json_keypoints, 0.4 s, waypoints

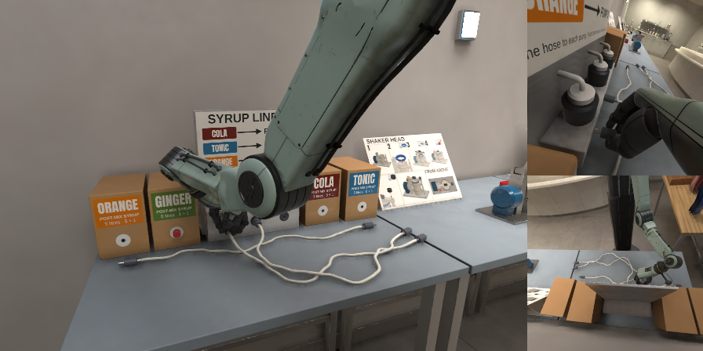R 652 -143 60, 26 -14 -96, -56 -83 -3, 13, tips 19 39 149, 32 70 151, 8 72 150, -14 52 67. Base. Camera -28 319 438, 72 -64 -26, -67 -74 -1
{"arm": {"points": [620.5, -127.1, 174.9, 660.9, -129.8, 60.7, 642.7, -156.9, 59.6], "thumb": [18.9, 39.2, 148.9], "index": [32.1, 70.0, 150.6], "middle": [8.1, 71.7, 150.0], "ring": [-13.6, 52.2, 66.7]}, "base": [0.0, 0.0, 0.000]}

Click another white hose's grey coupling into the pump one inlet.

{"arm": {"points": [625.8, -129.2, 174.7, 663.0, -137.2, 60.4, 651.8, -153.8, 59.7], "thumb": [21.9, 68.2, 138.8], "index": [27.9, 55.6, 145.5], "middle": [6.9, 58.8, 143.9], "ring": [-13.6, 52.2, 67.7]}, "base": [0.2, 0.0, 0.000]}
